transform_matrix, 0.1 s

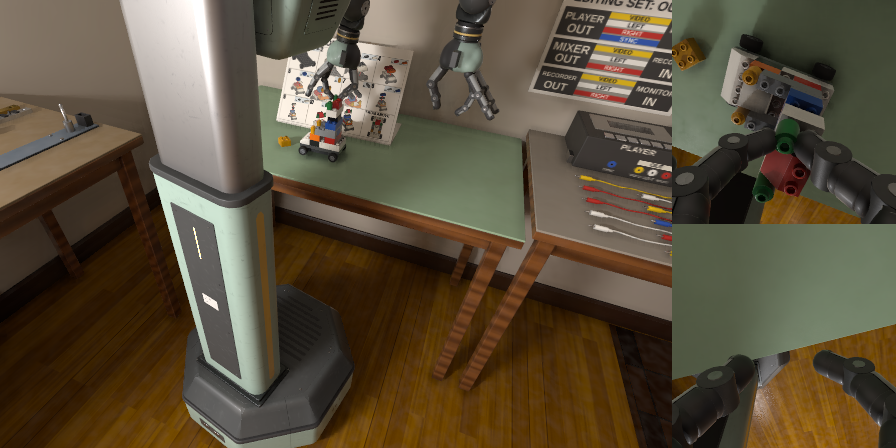R 380 -283 981, 0 0 -100, -1 -100 0, 36, tips 0 -28 145, 23 102 129, 0 26 147, -23 103 129. L 405 47 920, -6 12 -99, 45 -88 -13, 8, tips 0 15 143, 23 -78 145, 0 -11 146, -23 -77 145. Base. Camera -509 -495 1299, 68 38 -63, 53 -85 7
right matrix: 1.000 -0.010 0.004 0.380 -0.010 -1.000 0.003 -0.283 0.004 -0.003 -1.000 0.981; gripper: 0.036; thumb: 0.000 -0.028 0.145; index: 0.023 0.102 0.129; middle: 0.000 0.026 0.147; ring: -0.023 0.103 0.129
left matrix: 0.891 0.451 -0.055 0.405 0.454 -0.883 0.122 0.047 0.006 -0.133 -0.991 0.920; gripper: 0.008; thumb: 0.000 0.015 0.143; index: 0.023 -0.078 0.145; middle: 0.000 -0.011 0.146; ring: -0.023 -0.077 0.145
base: 0.000 0.000 0.000

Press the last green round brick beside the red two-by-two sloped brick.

right matrix: 1.000 -0.010 0.004 0.381 -0.010 -1.000 0.002 -0.283 0.004 -0.002 -1.000 0.981; index: 0.023 0.102 0.130; ring: -0.023 0.102 0.129
left matrix: 0.891 0.451 -0.055 0.405 0.454 -0.883 0.121 0.047 0.006 -0.133 -0.991 0.918; gripper: 0.000; thumb: 0.000 -0.007 0.133; index: 0.023 -0.078 0.146; middle: 0.000 0.026 0.122
